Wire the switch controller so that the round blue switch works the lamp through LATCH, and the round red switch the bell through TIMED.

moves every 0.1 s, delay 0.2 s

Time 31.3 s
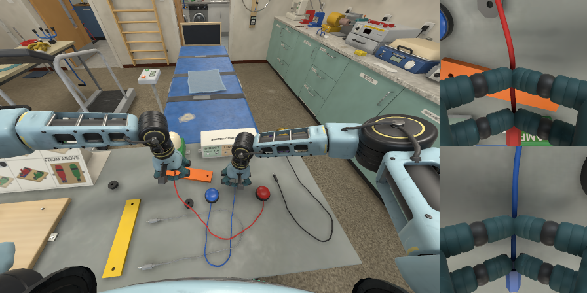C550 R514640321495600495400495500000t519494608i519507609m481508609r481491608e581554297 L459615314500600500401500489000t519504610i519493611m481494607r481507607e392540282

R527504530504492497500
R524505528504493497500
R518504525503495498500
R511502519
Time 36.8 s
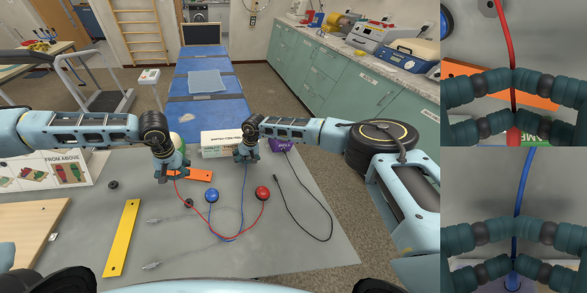C550 R527641349500600502401500487000t519496608i519506608m481507609r481491608e578557298 L459615314500600500401500489000t519504610i519493611m481494607r481507607e392541283

Rt500508493i500486488
Rt500509493m500485487r500515487
Ri500486487m500485486
Rt500509492i500485487m500484486r500516486
Rt500510492i500485486m500484485r500517485
Ri500484486m500483485
Rt500510491i500484485m500483484r500517484
R500499501i500483484m500483483r500518483
R500499500i500485485m500484484r500517484
Rt500503496i500492492m500491491r500510491
Rt500492500i500505499m500503498r500498498
Rt500487501i500511501m500510500r500492500
Rt500489502i500511502m500511501r500491501
Rm500510502r500491502
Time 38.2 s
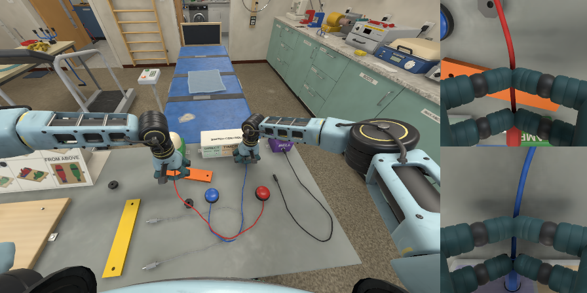C550 R527641349500600501401500487000t519494607i519506607m481508608r481491608e578557298 L459615314500600500401500489000t519504610i519493611m481494607r481507607e392541282

Rm500504501r500495501
Rm500501500r500499500
Rm500499500
Rr500501500
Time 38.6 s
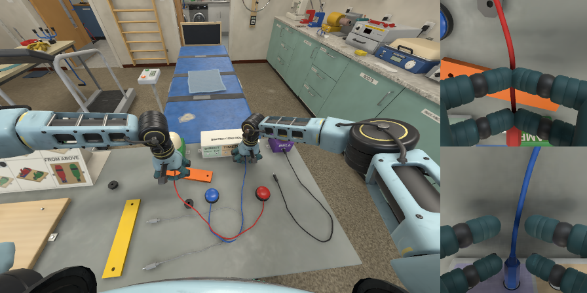C550 R527641349500600501401500487016t519483609i519516609m481518609r481482609e578557297 L459615314500600500401500489000t519504610i519493611m481494607r481507607e392540282

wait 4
R501498498 L505501501
R501493498e500494500 L517504505
R501487497 L531508511
R501479496 L547512516
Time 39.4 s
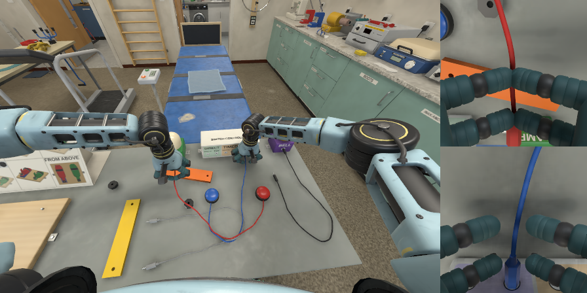C550 R527641349500600501401500487017t519483609i519516609m481517609r481483609e578557297 L459615314500600500401500489000t519504610i519493611m481494607r481507607e392540282

R506476491 L557515520t500490491i500516486m500509492r500491492
R517480482500499500500 L563517521t500488490i500518484m500511490r500488490
R532486472500498500500 L566518522t500487488i500520481m500513488r500486488
R545491462499496500500 L566518522t500486487i500521479m500515486r500485486e566513527
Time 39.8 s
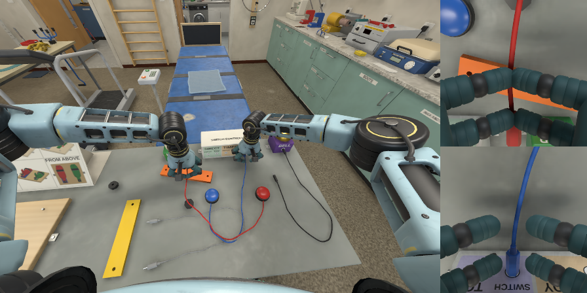C550 R528637348500600502401500487017t519483609i519516609m481517609r481483609e580554297 L470619319500600499401499489000t519504610i519493611m481494607r481507607e403541291

R554493456499496500500 L565518521t500485485i500523476m500517483r500483483
R559494452499495500500 L560518520t500484484i500523474m500517482r500483482
R558497452499495500500 L552521518502499499500
R552505456499496499500 L538525514
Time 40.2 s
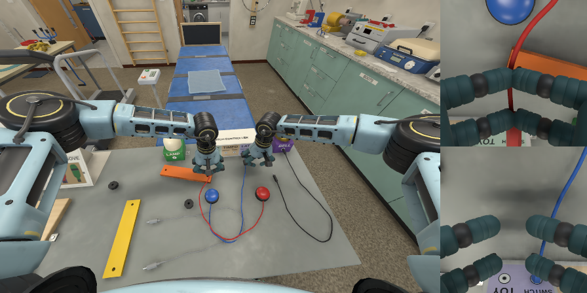C550 R539633339500600502401500484017t519483609i519516609m481517609r481483609e593550290 L490625326499600499401499489000t519504610i519494610m481494607r481507607e422545300

R543513463 L524529511
R531519472 L511534508501500499500
R520518481499499499500e512505486 L503533508
R511513489e505503494 L499526509
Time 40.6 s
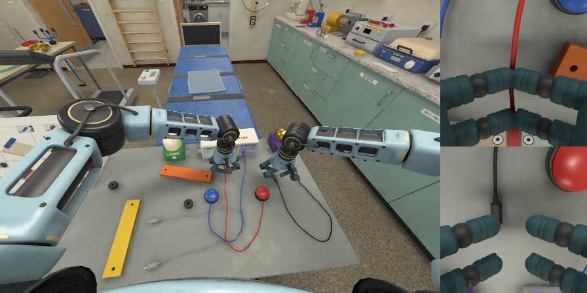C550 R555634326499600502402500480017t519483609i519516609m481517609r481483609e609549278 L503632331499600500401499488000t519504610i519494610m481494607r481507607e437551303

Re501500499 L498516509
L498508506i500522475m500516483r500483483
Lt500487488i500520481m500513488r500486488
Lt500489491i500516486m500510492r500490492
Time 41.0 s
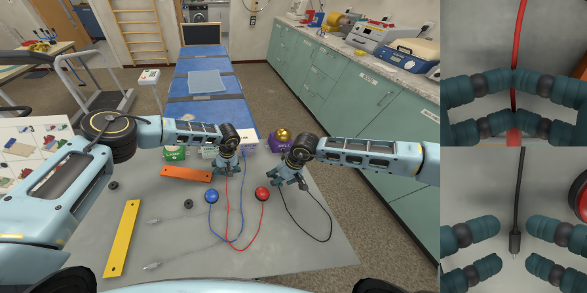C550 R561639321500600501402500479017t519483609i519516609m481517609r481483609e612551274 L504642334500600500401500488000t519504610i519494610m481494607r481507607e440557303

Lt500491493i500514489m500507494r500493494
hold
hold
hold
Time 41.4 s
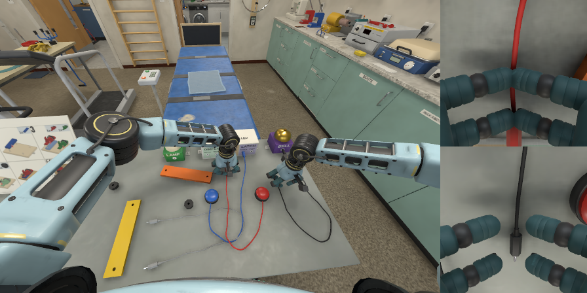C550 R561640321500600501402500479017t519483609i519516609m481517609r481483609e612552274 L504643335500600500401500488000t519504610i519493611m481494607r481507607e441558303

hold
hold
hold
hold
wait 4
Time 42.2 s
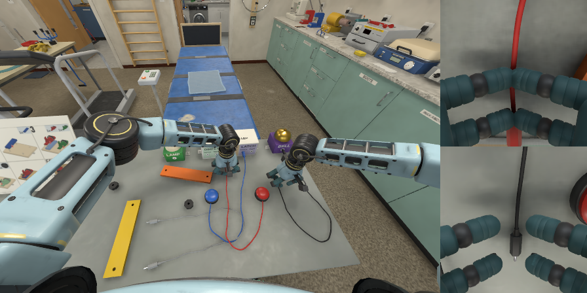C550 R561640321500600501402500479017t519483609i519516609m481517609r481483609e612552274 L504643335500600500401500488000t519504610i519493611m481494607r481507607e441558303

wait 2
R498509498499501502500 L503498505494501499500
R498518498499503504500 L506496510488502499500
R498523498498503505500 L508495513485502498500
R499521498499503504500 L507495512486502498500
R499517498 L504496509
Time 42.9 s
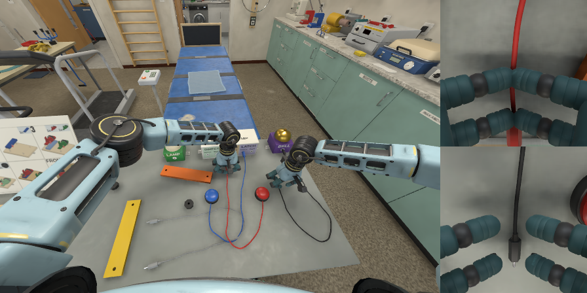C550 R561643321498600500402498480017t519483609i519516609m481517609r481483609e612552274 L505643337500600493401500489000t519504610i519493611m481494607r481507607e443559303

R498515498 L500498507
R498513498 L499498507
R499512499t500505500i500495500m500495500r500505500 L498499506
R500508499 L499499506
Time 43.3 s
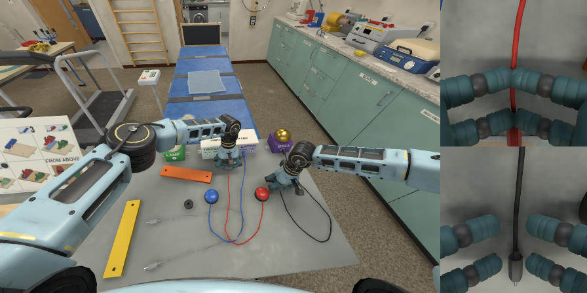C550 R560649320495600499402495482017t519483609i519516609m481517609r481483609e611555275 L507642340502599483400500491000t519504610i519493611m481494607r481507607e449563302

Rt500505500i500495500m500495500r500505500 L499499505
Rt500505500i500495500m500495500r500504500
R498502499t500504501i500495500m500495500r500504501
Rt500504501i500495500m500495500r500504501
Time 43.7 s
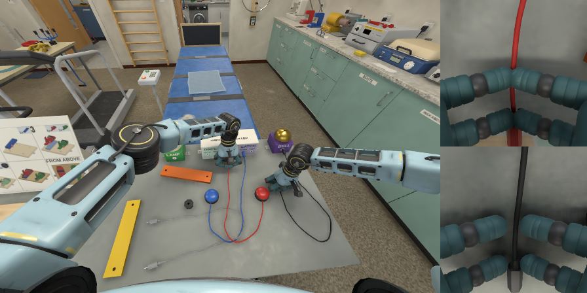C550 R561651321495600499402495482008t519488608i519512609m481513609r481487608e611557275 L507642342502599483400500491000t519504610i519493611m481494607r481507607e452564302

Rt500504501i500495500m500500501r500499501 L498500500
Rt500504501i500495500m500501500
Rt500505500i500495500
Rt500505500
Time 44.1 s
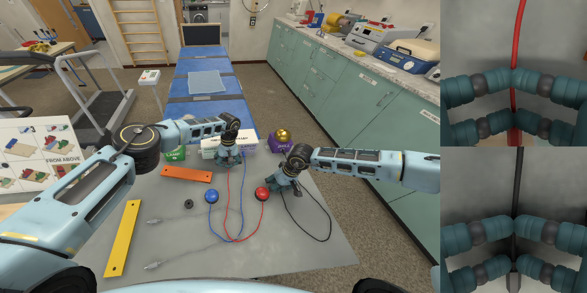C550 R561651321495600499402495482000t519493609i519507609m481510609r481490609e611557276 L507642343502599483400500491000t519504610i519493611m481494607r481507607e452564302

Rt500502500i500499500 Lt500489491i500516486m500510492r500490492
Rt500506495i500490493m500490494r500509494 Lt500488490i500518484m500512490r500488490
Rt500511490i500483484m500483486r500517486 Lt500487488i500520481m500513488r500486488
Rt500514485i500478476m500479479r500521479 L499499500t500485486i500521478m500515485r500485485
Rt500513487i500479479m500483483r500518484 Lt500484484i500523475m500517483r500483483
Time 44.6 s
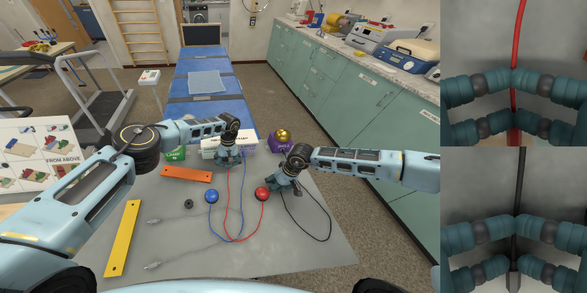C550 R561651321495600499402495482000t519495609i519507610m481509608r481490608e611557276 L506642343502599483400500491000t519504610i519493611m481494607r481507607e452564302

Rt500513488i500480481m500485486r500515486 Li500523474m500517482r500482482
Ri500480480r500516486
Rm500484485 L499499501
Rt500514487i500479479r500516485 L499499503
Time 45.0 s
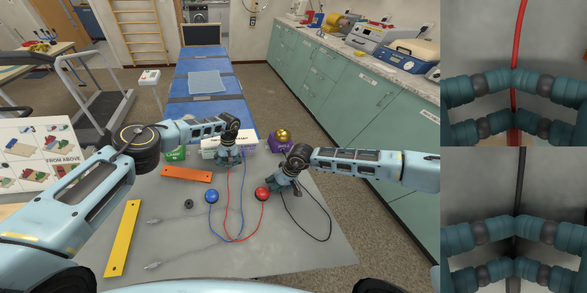C550 R560651321495600499402495482000t519495609i519507609m481506606r481493606e611557276 L506642343502599483400500491000t519504610i519494611m481494607r481507607e452564302

Rm500483484r500517484 L499499505
Ri500479478 L498499507
Rt500514486m500483483r500517483 L498499509
L498499508
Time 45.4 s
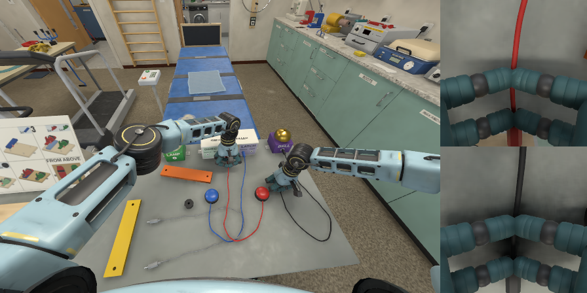C550 R560651321495600499402495482000t519495609i519507609m481506606r481493606e611557276 L507642343502599483400500491000t519504610i519494611m481494607r481507607e453564302

L498499508m500518482
hold
hold
Lr500482481
